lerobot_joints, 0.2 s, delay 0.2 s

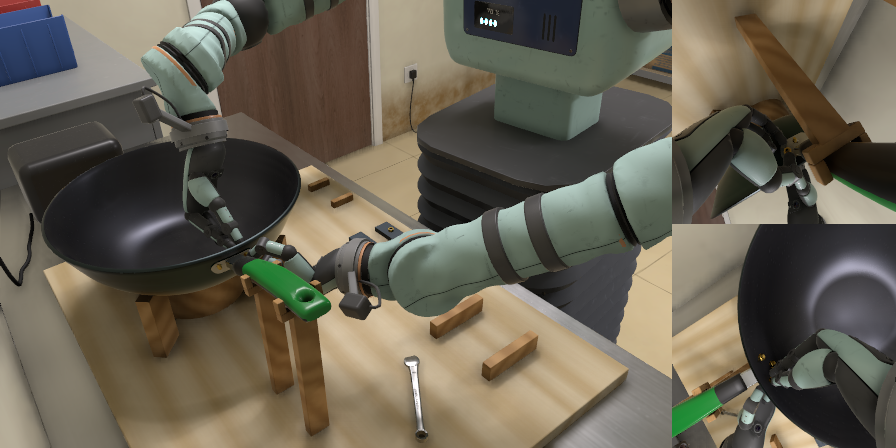R joints 72 37 -56 77 107 -83 153, 576 -21 1017, 1 88 -47, 26 -45 -85, 0, tips 10 37 105, 18 42 105, 3 43 106. L joints 73 44 -95 85 -104 -23 25, 576 -1 1005, 49 -75 44, -9 46 88, 6, tips 15 -26 90, 15 -52 92, 5 -36 62. Torso joints 300. Base. Camera 831 484 1397, -52 -65 -56, -75 66 -7
{"right_j1.pos": 71.6, "right_j2.pos": 36.6, "right_j3.pos": -55.8, "right_j4.pos": 76.6, "right_j5.pos": 107.2, "right_j6.pos": -83.0, "right_j7.pos": 152.8, "right_grip.pos": 0, "right_thumb_x.pos": 10.3, "right_thumb_y.pos": 36.9, "right_thumb_z.pos": 104.9, "right_index_x.pos": 17.7, "right_index_y.pos": 42.0, "right_index_z.pos": 105.5, "right_middle_x.pos": 3.1, "right_middle_y.pos": 43.2, "right_middle_z.pos": 106.1, "left_j1.pos": 73.2, "left_j2.pos": 43.9, "left_j3.pos": -94.6, "left_j4.pos": 85.1, "left_j5.pos": -103.9, "left_j6.pos": -23.4, "left_j7.pos": 25.2, "left_grip.pos": 7, "left_thumb_x.pos": 14.6, "left_thumb_y.pos": -25.8, "left_thumb_z.pos": 90.2, "left_index_x.pos": 15.1, "left_index_y.pos": -52.4, "left_index_z.pos": 91.9, "left_middle_x.pos": 5.4, "left_middle_y.pos": -36.3, "left_middle_z.pos": 62.4, "t1.pos": 300.3, "forward.pos": 0.0, "left.pos": 0.0, "turn_left.pos": 0.0}

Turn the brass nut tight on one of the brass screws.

{"right_j1.pos": 71.6, "right_j2.pos": 36.5, "right_j3.pos": -55.8, "right_j4.pos": 76.5, "right_j5.pos": 107.1, "right_j6.pos": -83.0, "right_j7.pos": 152.8, "right_grip.pos": 0, "right_thumb_x.pos": 12.4, "right_thumb_y.pos": 38.3, "right_thumb_z.pos": 104.2, "right_index_x.pos": 17.3, "right_index_y.pos": 40.3, "right_index_z.pos": 104.9, "right_middle_x.pos": 3.5, "right_middle_y.pos": 40.8, "right_middle_z.pos": 105.0, "left_j1.pos": 73.3, "left_j2.pos": 43.6, "left_j3.pos": -94.8, "left_j4.pos": 84.6, "left_j5.pos": -104.0, "left_j6.pos": -23.6, "left_j7.pos": 25.6, "left_grip.pos": 0, "left_thumb_x.pos": 14.7, "left_thumb_y.pos": -31.0, "left_thumb_z.pos": 90.7, "left_index_x.pos": 16.1, "left_index_y.pos": -44.4, "left_index_z.pos": 91.5, "left_middle_x.pos": 5.4, "left_middle_y.pos": -36.6, "left_middle_z.pos": 61.7, "t1.pos": 300.3, "forward.pos": 0.0, "left.pos": 0.0, "turn_left.pos": 0.0}
